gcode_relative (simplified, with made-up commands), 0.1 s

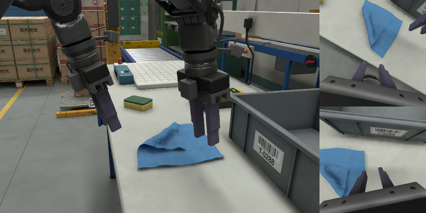R 515 -465 95, 9 -11 -99, -66 -75 2, 36. L 477 -253 114, 19 -22 -96, -66 -75 5, 36. Camera -27 -534 359, 89 29 -35, 31 -95 0

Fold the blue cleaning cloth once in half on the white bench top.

T1 G91 G1 X16.2 Y-6.3 Z-10.0 A0.0 B-0.8 C-3.3 S36.0
T2 G91 G1 X0.5 Y-19.6 Z-12.4 A-0.7 B-1.2 C-3.2 S36.1
